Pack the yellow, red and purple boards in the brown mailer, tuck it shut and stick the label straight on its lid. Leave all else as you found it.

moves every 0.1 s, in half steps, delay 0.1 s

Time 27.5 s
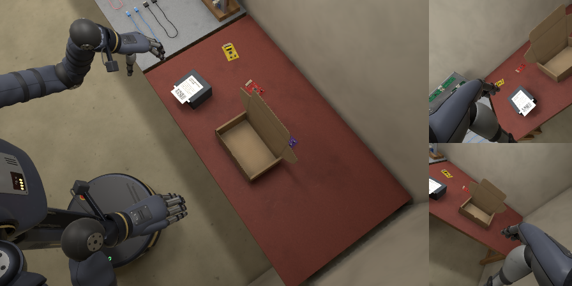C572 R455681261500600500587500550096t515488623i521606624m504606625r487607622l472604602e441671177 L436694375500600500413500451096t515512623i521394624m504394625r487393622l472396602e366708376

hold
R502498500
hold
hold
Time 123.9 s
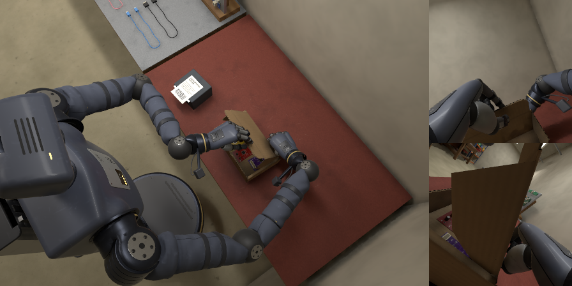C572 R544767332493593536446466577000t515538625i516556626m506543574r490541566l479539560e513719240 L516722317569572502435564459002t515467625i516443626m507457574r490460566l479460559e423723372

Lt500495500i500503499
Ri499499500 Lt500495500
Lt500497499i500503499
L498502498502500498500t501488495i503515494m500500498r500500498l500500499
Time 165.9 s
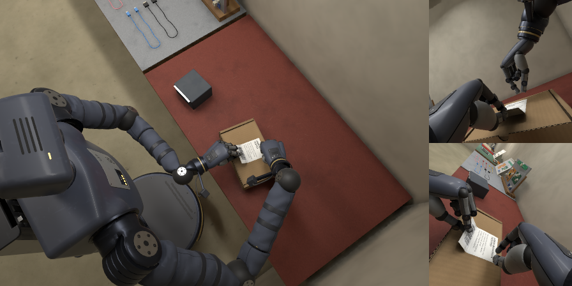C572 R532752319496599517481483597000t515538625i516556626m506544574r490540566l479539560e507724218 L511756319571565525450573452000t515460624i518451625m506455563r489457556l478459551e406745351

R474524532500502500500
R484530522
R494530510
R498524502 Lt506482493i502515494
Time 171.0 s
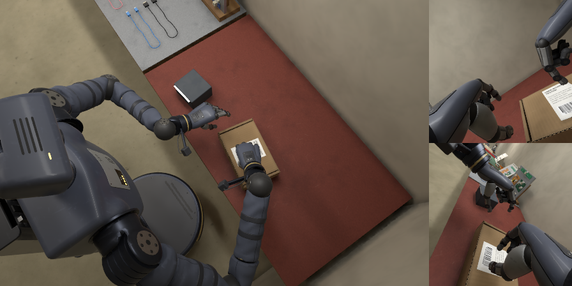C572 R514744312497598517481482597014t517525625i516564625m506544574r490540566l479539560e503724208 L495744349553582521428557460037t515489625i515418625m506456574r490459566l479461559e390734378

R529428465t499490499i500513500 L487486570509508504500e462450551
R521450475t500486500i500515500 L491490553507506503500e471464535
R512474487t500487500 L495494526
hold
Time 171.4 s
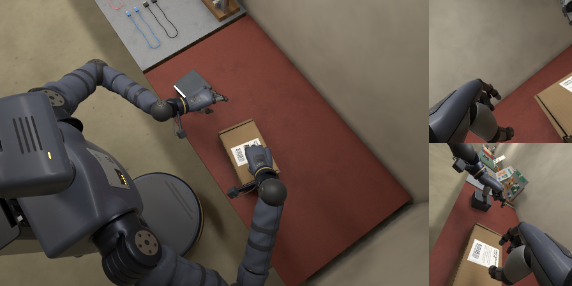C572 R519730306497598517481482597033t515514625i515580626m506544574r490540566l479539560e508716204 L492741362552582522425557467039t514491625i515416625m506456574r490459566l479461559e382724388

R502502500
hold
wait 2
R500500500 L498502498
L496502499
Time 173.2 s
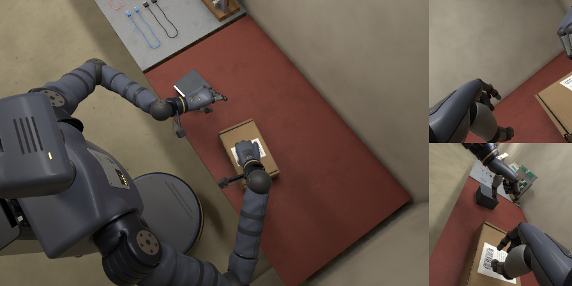C572 R512750316497599517481483597009t515530625i515563626m506544574r490540566l479539560e503726210 L492742362552582522425557467039t514491625i515416625m506456574r490459566l479461559e381724389

R494544510t500504500i500495500m500499500r500501500l501500500
R497534505t500501501m500500501r500500501
R498526500t499498502i499503503l500500501
R500518500t500502501i500499501
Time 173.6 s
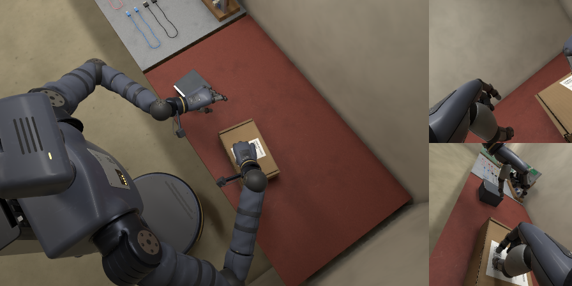C572 R510759318497599517480483597001t515534624i516557625m506544574r490540566l479539559e500729212 L492742362552582522425557467039t514491625i515416625m506456574r490459566l479461559e381724389

R500512500t501504499i501495498
R500512500t502515495i503485494m500500497r500500498l500500498
Rt500503500i500501500m500499500r499500500l501500500
hold
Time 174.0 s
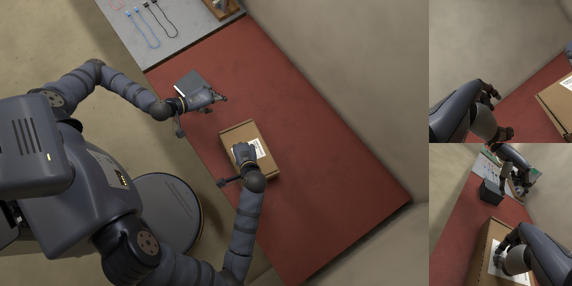C572 R510760318497598517481483597000t516540623i517551624m506544573r490540565l479539559e500729211 L492741362552582522425557467039t514491625i515416625m506456574r490459566l479461559e381724389

R500504502t499498502m500500501r500500501l500500501
R500486500t499497501
R503460497t499492501i499505500
R513430485t500488500i499510500
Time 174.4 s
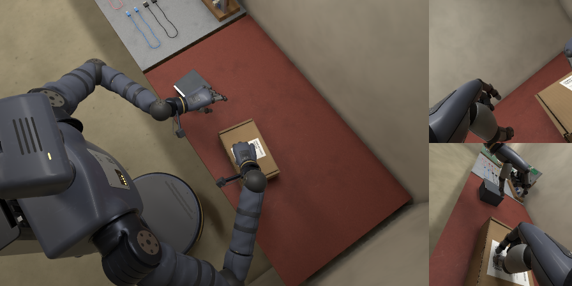C572 R510758318497599517480483597000t515538624i516556625m506544574r490540566l479539560e500729212 L492742362552582522425557467039t514491625i515416625m506456574r490459566l479461559e381724389

R522416469t500496500i499503500
R529410457t500492500i499509500 L500498498
R533412454t500497500i499503500
R530426461t500489500i500512500
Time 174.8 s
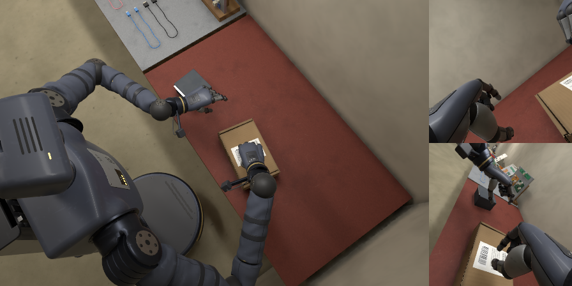C572 R515740311497598517481483597010t515529625i515564625m506544574r490540566l479539560e505722208 L492741362552582522425557467039t514491625i515416625m506456574r490459566l479461559e381724389

R522444469t500483500i500517500
R511468483t500483500i500517500
hold
hold
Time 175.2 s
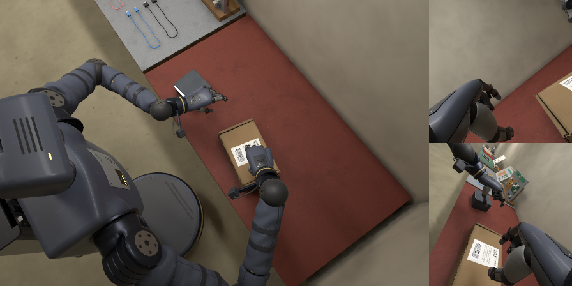C572 R519730305497598517480483597036t515512625i515582626m506544574r490540566l479539560e508715204 L492741362552582522425557467039t514491625i515416625m506456574r490459566l479461559e381724389

hold
hold
hold
hold
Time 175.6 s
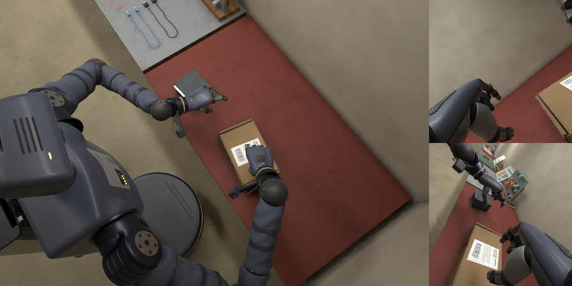C572 R519730306497598517481483597040t515509625i515584625m506544574r490540566l479539560e508715204 L492741362552582522425557467039t514491625i515416625m506456574r490459566l479461559e381724389

hold
hold
hold
hold
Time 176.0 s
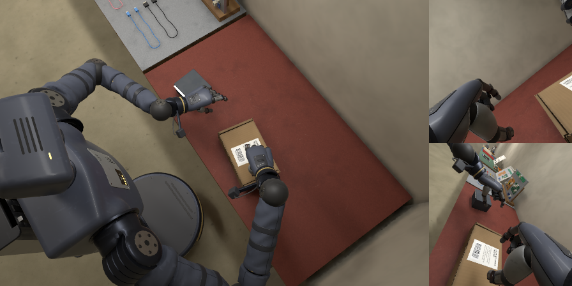C572 R519730306497598517481483597040t515509625i515584625m506544574r490540566l479539560e508715204 L492741362552582522425557467039t514491625i515416625m506456574r490459566l479461559e381724389

done
